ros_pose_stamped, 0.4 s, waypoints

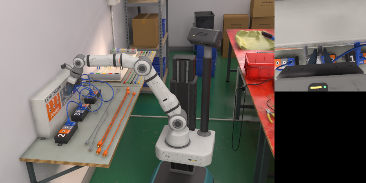R 188 -651 158, 6 -42 -91, -99 -14 1, 21. Base. Camera 1663 315 897, -86 -31 -41, -31 95 -5
pose: {position: {x: 0.1882, y: -0.6509, z: 0.1579}, orientation: {x: 0.739, y: -0.638, z: 0.162, w: 0.143}}
gripper: {position: 0.0215}
base: {forward: 0.0000, left: 0.0000, turn_left: 0.000}

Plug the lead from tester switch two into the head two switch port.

pose: {position: {x: 0.2067, y: -0.6048, z: 0.2086}, orientation: {x: 0.719, y: -0.667, z: 0.153, w: 0.117}}
base: {forward: -0.0001, left: 0.0000, turn_left: 0.000}
